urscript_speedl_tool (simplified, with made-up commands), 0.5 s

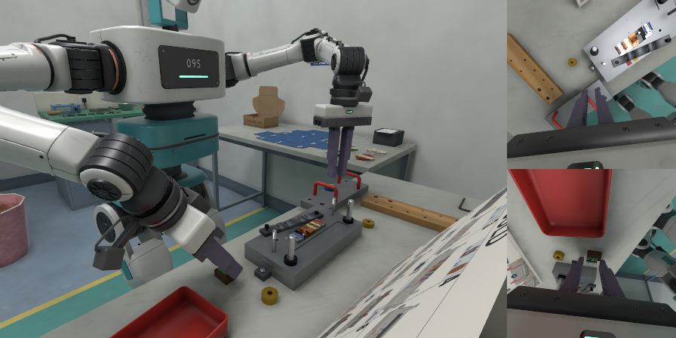R -46 310 397, 41 82 41, -70 0 71, 37. L 212 225 647, 0 100 0, -96 0 -27, 18. Base. Camera 344, 0 32 95, 100 -1 0

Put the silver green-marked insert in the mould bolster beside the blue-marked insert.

right: speedl(in_tool([-0.012, 0.000, -0.016, 0.00, 0.00, 0.00]), a=5)
right: rq_move(168)
left: speedl(in_tool([0.000, 0.000, 0.000, 0.00, 0.00, 0.00]), a=5)
left: rq_move(220)
set_base([0.000, 0.000, 0.000])
